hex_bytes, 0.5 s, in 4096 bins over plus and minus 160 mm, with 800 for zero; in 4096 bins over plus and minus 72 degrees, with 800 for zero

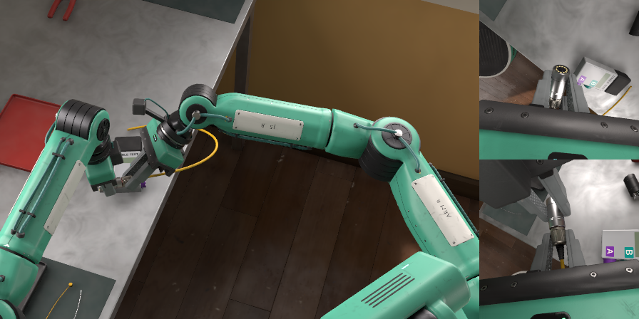R -168 1212 790, -63 68 -36, -29 22 93, 19. L -212 1208 776, 9 99 4, -30 -1 95, 22. Camera 1345, 3 82 57, 100 -4 0

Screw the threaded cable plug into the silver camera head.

8028097FF96580396CEA57FE7FE7FF800800800FFF
